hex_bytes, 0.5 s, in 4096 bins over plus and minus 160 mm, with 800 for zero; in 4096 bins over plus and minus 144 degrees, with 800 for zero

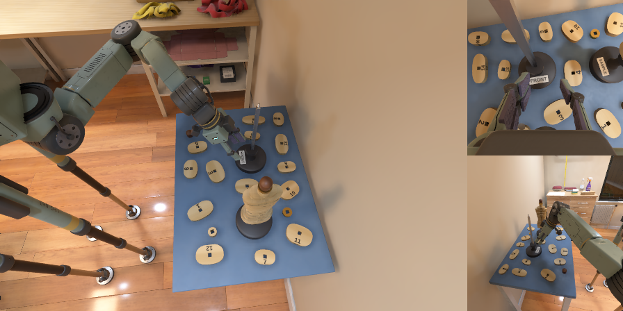R 17 621 395, 49 87 -3, -7 0 -100, 55. Base. Camera 1518, 1 86 51, 100 -1 0

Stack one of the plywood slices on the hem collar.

60BDAF70071681799822C800800800
